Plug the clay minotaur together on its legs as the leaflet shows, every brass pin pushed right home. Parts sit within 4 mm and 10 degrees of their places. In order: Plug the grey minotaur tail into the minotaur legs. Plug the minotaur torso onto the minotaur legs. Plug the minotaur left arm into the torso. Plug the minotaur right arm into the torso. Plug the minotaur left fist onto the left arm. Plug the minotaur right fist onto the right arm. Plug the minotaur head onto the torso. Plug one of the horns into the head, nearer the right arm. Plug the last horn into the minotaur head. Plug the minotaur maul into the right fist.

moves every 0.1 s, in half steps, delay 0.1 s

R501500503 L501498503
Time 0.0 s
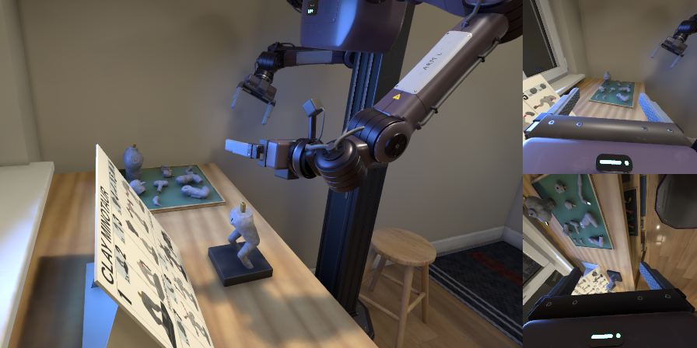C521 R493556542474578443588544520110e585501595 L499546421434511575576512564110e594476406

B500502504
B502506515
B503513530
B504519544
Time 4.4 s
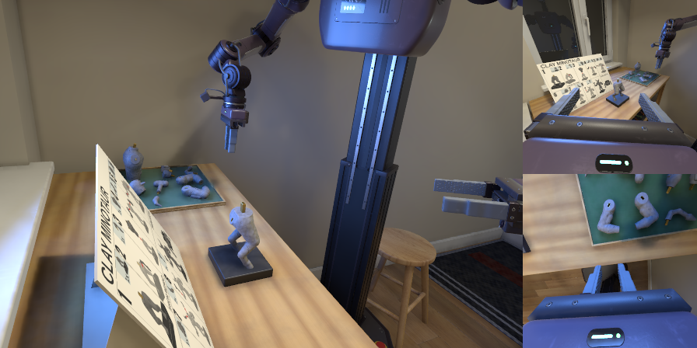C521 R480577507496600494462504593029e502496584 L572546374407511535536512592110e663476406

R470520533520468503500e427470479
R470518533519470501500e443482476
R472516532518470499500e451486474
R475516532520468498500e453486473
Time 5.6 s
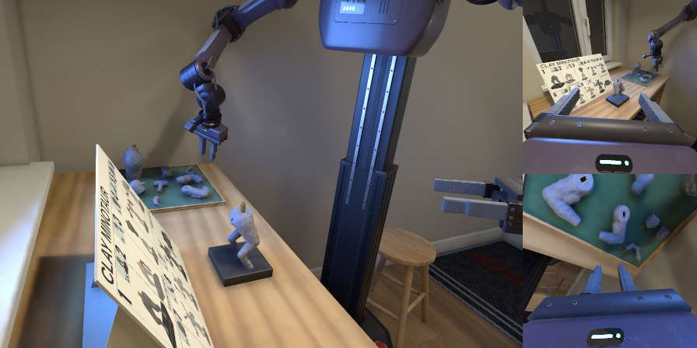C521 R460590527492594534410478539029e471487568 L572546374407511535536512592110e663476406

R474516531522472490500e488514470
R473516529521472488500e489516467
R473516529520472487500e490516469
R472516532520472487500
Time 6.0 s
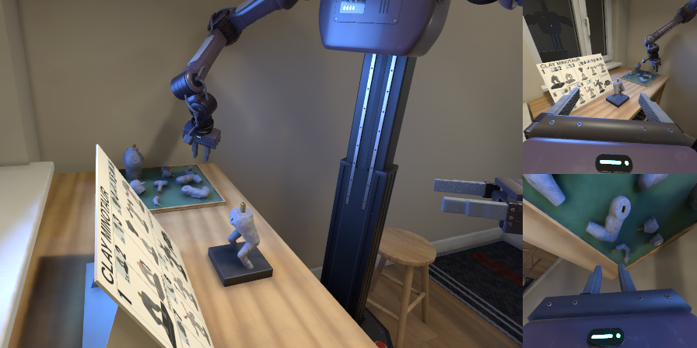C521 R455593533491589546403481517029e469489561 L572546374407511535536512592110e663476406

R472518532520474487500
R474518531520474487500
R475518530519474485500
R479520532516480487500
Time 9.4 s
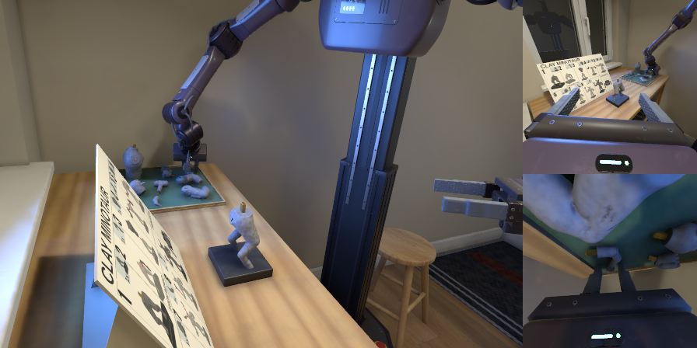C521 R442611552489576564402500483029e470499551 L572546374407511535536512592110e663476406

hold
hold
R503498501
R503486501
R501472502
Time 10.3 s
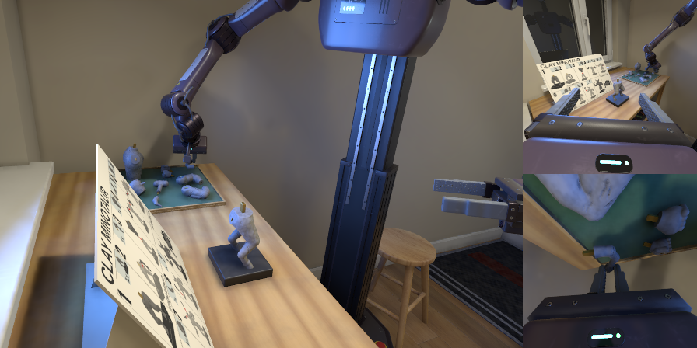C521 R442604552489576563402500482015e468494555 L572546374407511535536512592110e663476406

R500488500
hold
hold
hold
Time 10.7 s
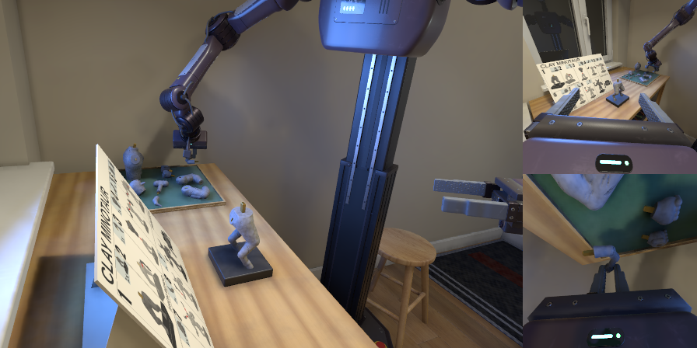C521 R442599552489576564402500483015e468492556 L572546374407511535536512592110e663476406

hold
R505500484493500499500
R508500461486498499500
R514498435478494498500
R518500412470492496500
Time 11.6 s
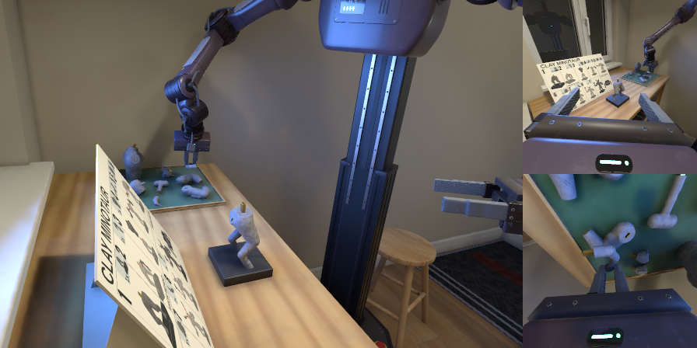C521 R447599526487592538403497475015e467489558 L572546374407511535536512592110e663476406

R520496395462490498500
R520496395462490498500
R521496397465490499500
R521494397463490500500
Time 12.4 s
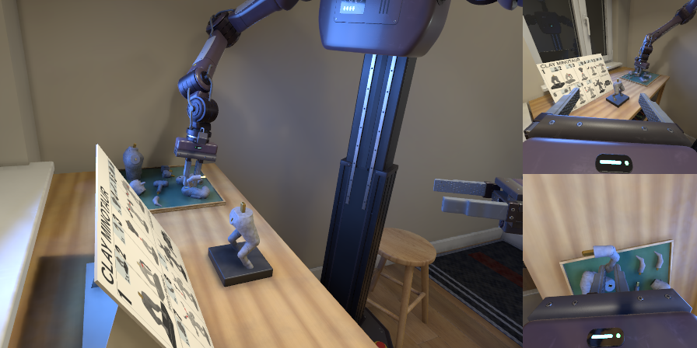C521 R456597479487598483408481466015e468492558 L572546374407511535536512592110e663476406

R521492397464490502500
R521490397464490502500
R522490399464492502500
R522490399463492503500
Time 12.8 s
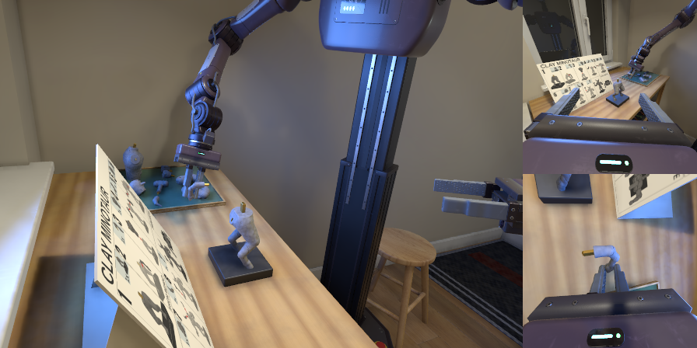C521 R460596455488589456411471465015e471498554 L572546374407511535536512592110e663476406

R522488399463490503500e517534461
R522488399463490504500e518536454
R520490400465492503500
R521490402465492503500
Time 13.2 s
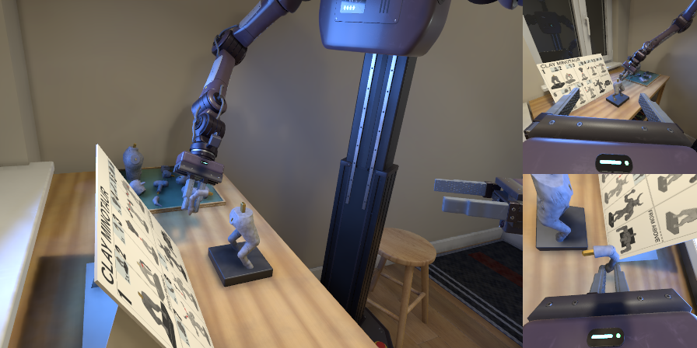C521 R465593432491573433414460469015e475506546 L572546374407511535536512592110e663476406

R524488407465492503500
R526490415468494504500
R529498436479496503500
R530504458488498502500
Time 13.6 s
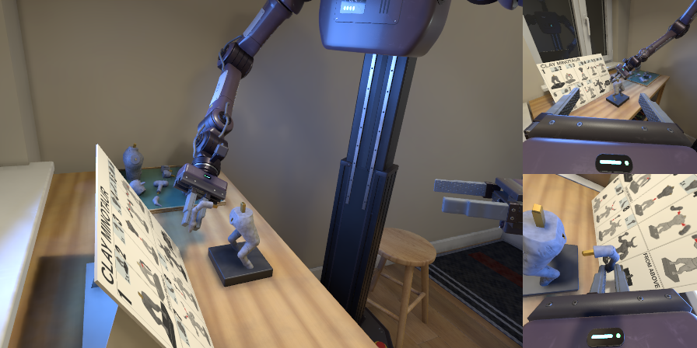C521 R470591411493554416417451475015e481514534 L572546374407511535536512592110e663476406

R526508485494498501500
R521508504
hold
R503502505
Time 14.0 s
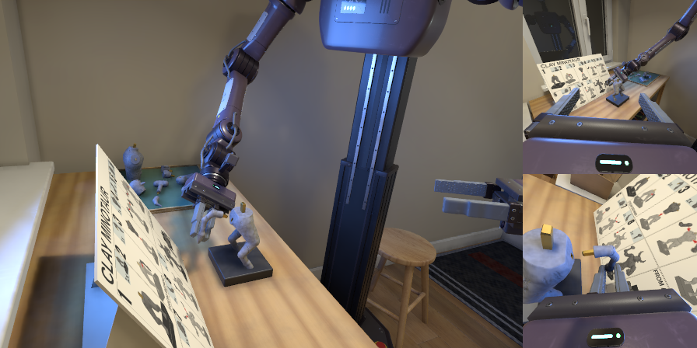C521 R476592405494549413418448477015e485517530 L572546374407511535536512592110e663476406

hold
hold
hold
hold
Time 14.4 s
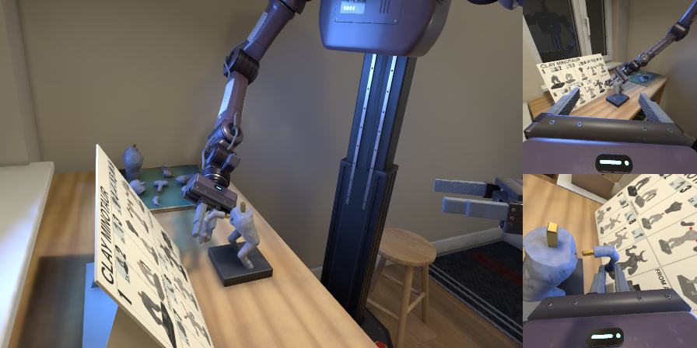C521 R476593405494549413418448477015e485517530 L572546374407511535536512592110e663476406

hold
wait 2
R498498505
hold
hold
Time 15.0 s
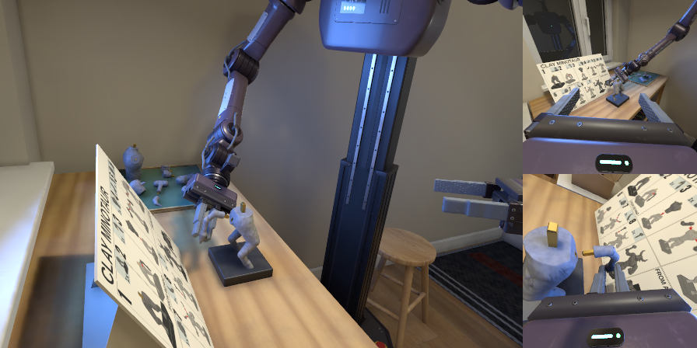C521 R476593406494549413417448477015e485517530 L572546374407511535536512592110e663476406

hold
R504500503
R508504502498502501500
R512506505
R511504508
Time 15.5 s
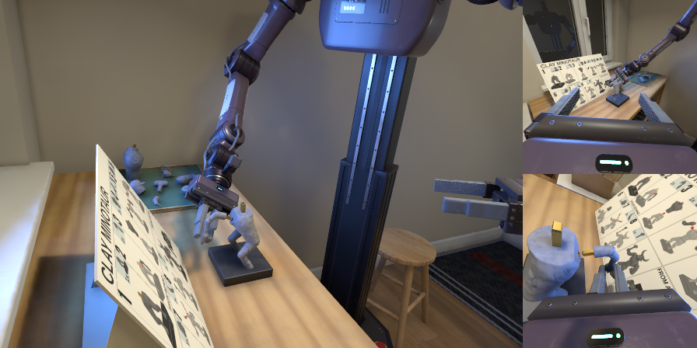C521 R477593406493548413418448477015e486518530 L572546374407511535536512592110e663476406

R507502505
R507502505
hold
hold
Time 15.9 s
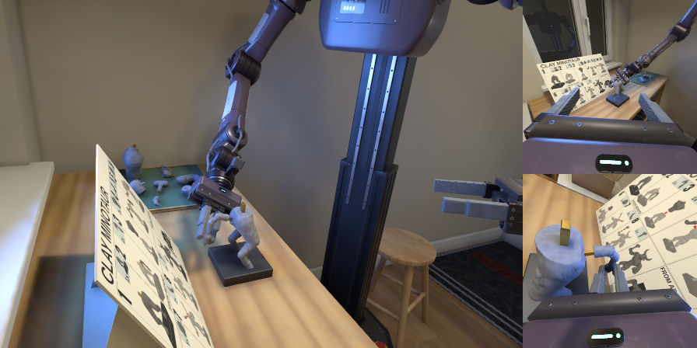C521 R478594406493548413417448478015e487518530 L572546374407511535536512592110e663476406

hold
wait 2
R507500505
R513504507
R514504508
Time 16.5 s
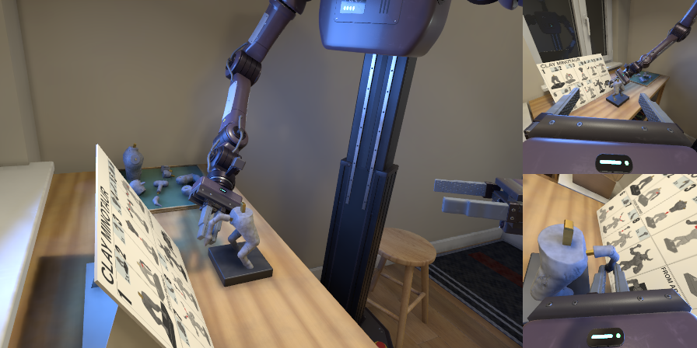C521 R479595407493548413418448478015e487518530 L572546374407511535536512592110e663476406

R508502507
hold
hold
hold
hold
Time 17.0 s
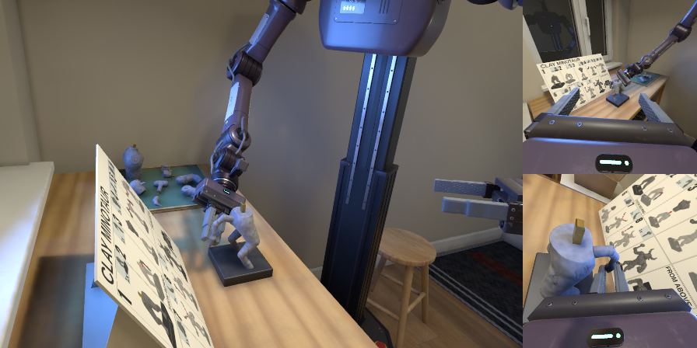C521 R481596407493548413417448478015e488519531 L572546374407511535536512592110e663476406

hold
R503500505500498500513
hold
hold
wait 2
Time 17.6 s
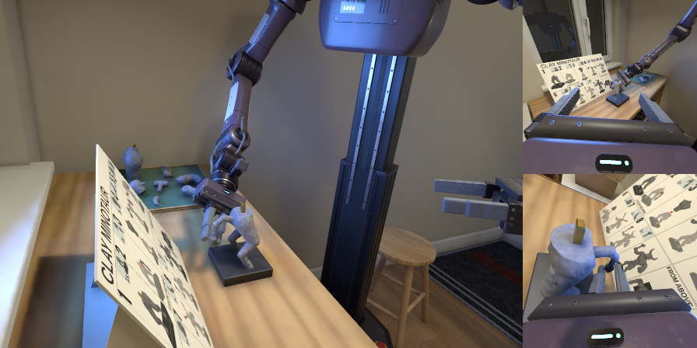C521 R481596407494548413417449477025e488519531 L572546374407511535536512592110e663476406

hold
R498494508
R501486522
R499480544500500504503
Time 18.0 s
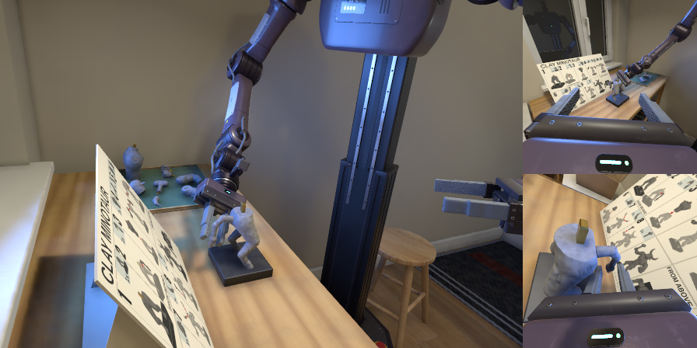C521 R481596408494548413417448477028e488519531 L572546374407511535536512592110e663476406

R495476565501498511500
R489476575505496518540
R482482579507496526500
R477490579509494532530
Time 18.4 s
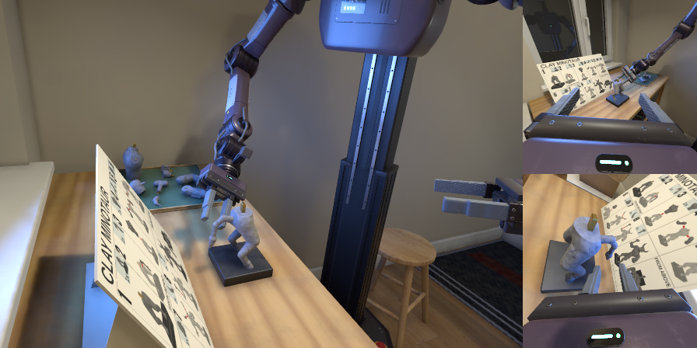C521 R480591418492549413421444476033e484514544 L572546374407511535536512592110e663476406

R475494578509492534500
R472494577512492534500e474460540
R473494579512492534500
R473494579511490533500
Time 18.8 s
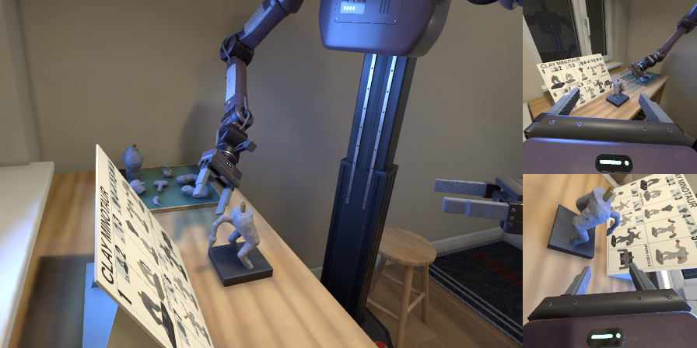C521 R475589438483554417441427465071e479506555 L572546374407511535536512592110e663476406

R476494580513490532500
R472494577514492533500
R470498578516492532500
R466498578516490530500
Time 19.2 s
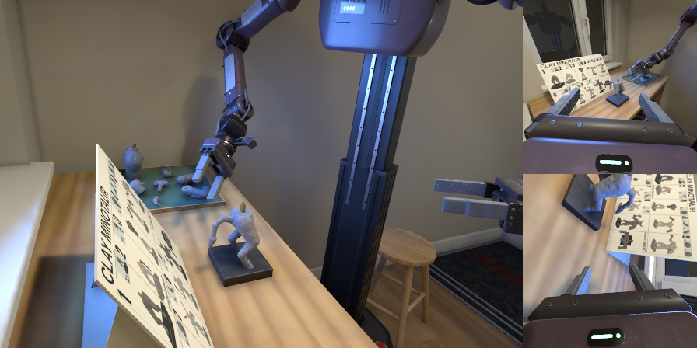C521 R469588453476556421460420455071e475496563 L572546374407511535536512592110e663476406

R464500575516490530500
R461502574516490530500
R460502572516490530500
R457504572519490531500
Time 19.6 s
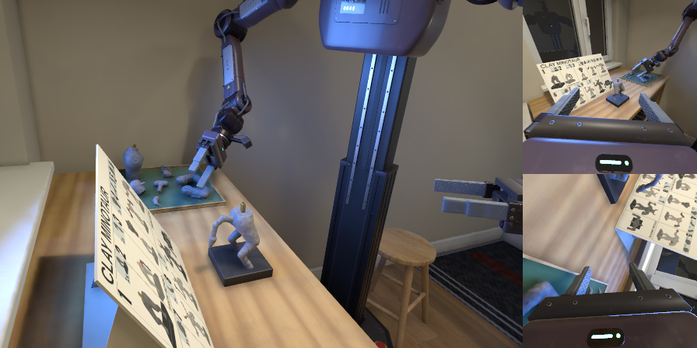C521 R462588470467559426484420442071e472487568 L572546374407511535536512592110e663476406

R455506571519490531500
R452510570520488528500
R450510567520488528500
R446510564520490528500
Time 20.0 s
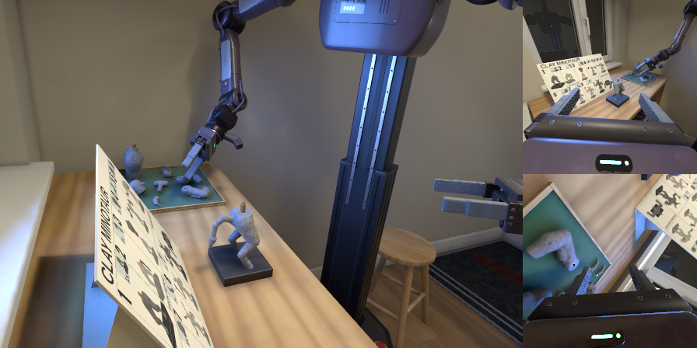C521 R452589486459561432507428431071e471481571 L572546374407511535536512592110e663476406

R448512563522490527500
R445514562523488526500
R443516559523488526500
R441516555523490524500
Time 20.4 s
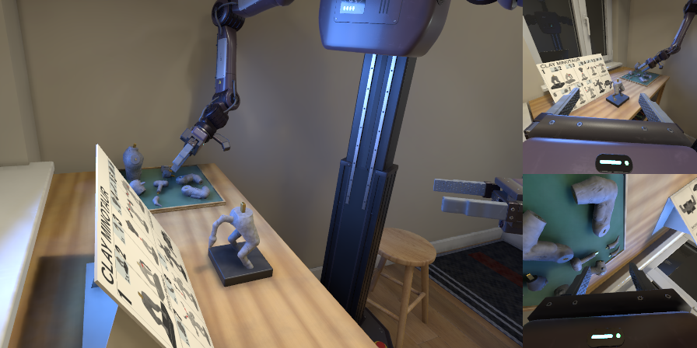C521 R438592502452563440530447421071e470479571 L572546374407511535536512592110e663476406

R441516555524490523500
R441516555525488525500
R442516557524488523500
R441516555526488522500
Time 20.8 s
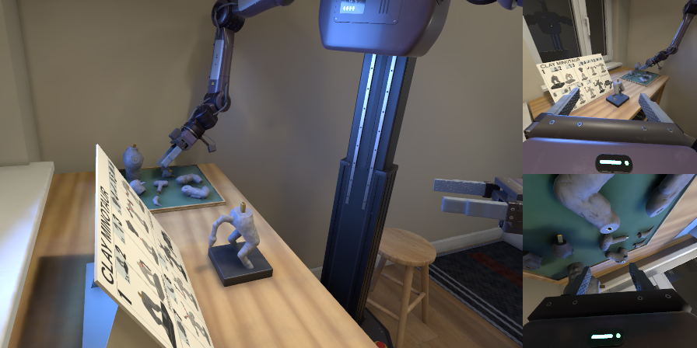C521 R426595512445564446543466416071e470480571 L572546374407511535536512592110e663476406

R441518554528488521500
R444520543524490519500
R448522534517494514500
R459522516509496509500
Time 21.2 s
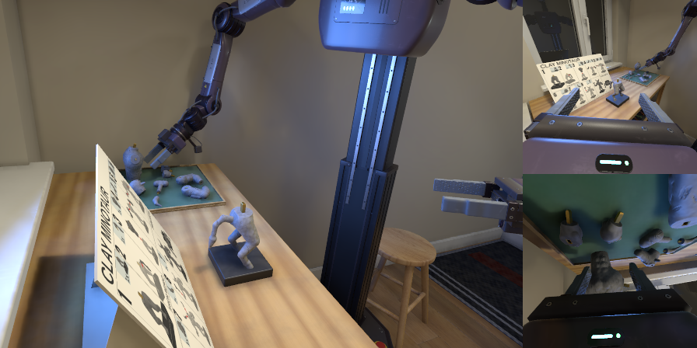C521 R411600525439564454556494417071e471484569 L572545374407511535536512592110e663476406

R474518503
R488510495
R496502497
hold
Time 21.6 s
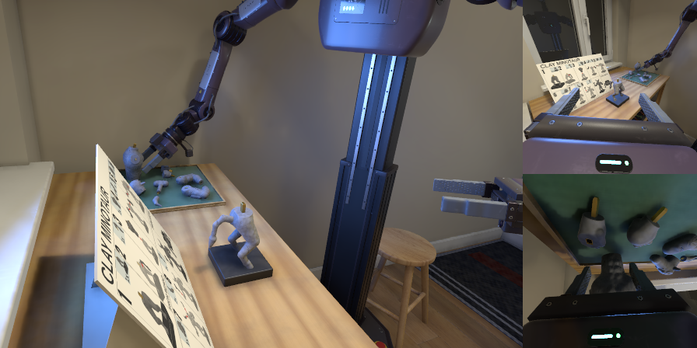C521 R404604526437564455558500418071e472489567 L572546374407511535536512592110e663476406

hold
hold
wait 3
R503500498
hold
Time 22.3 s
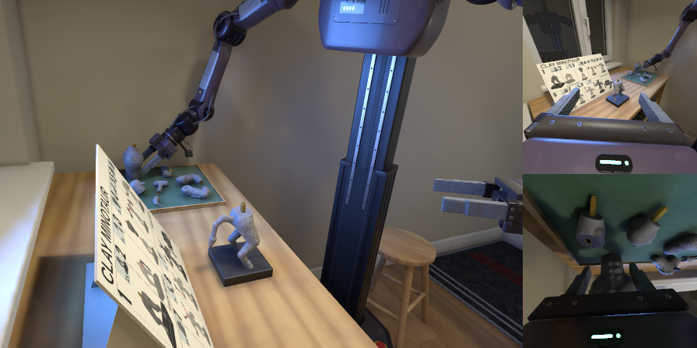C521 R404604526437564456558500418071e472490566 L572546374407511535536512592110e663476406

hold
hold
R493506492502500499500
R487514484
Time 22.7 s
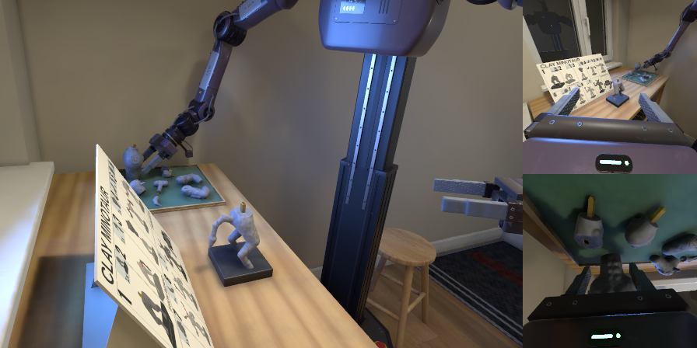C521 R404605526437564456558500418071e472490566 L572546374407511535536512592110e663476406

R483518482
R485518485
R485514490
R490510494
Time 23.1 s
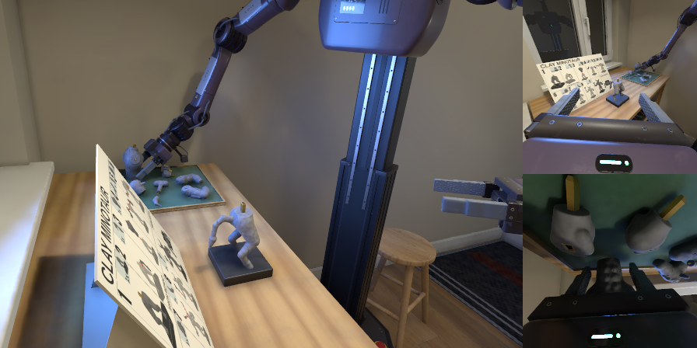C521 R401609522438565456558500418071e473495562 L572546374407511535536512592110e663476406

R496504497
hold
R501498502
R501498502500502500460
R501498502500500500460
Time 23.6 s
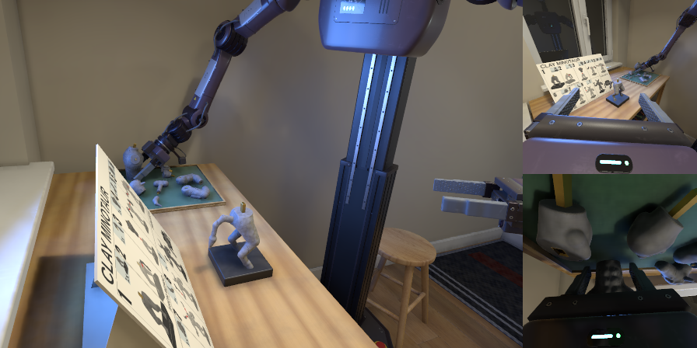C521 R400610521438565456558500418071e474497560 L572545374407511535536512592110e663476406

R501498502500500500460
hold
hold
R501498502501500502460
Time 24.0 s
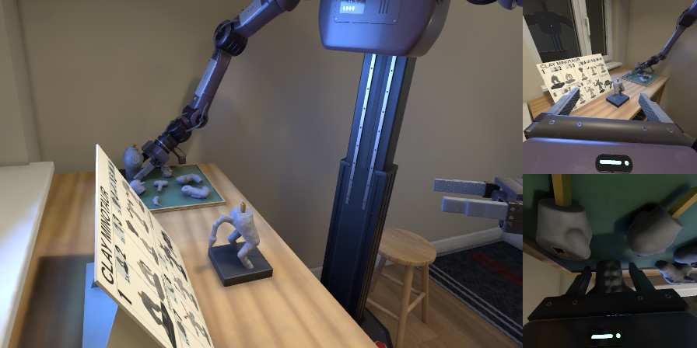C521 R400610521438565456557500418062e474497561 L572546374407511535536512592110e663476406

R502500499500500500460
R502500499500500500490
R502492499500500500490
R503478501500500500490
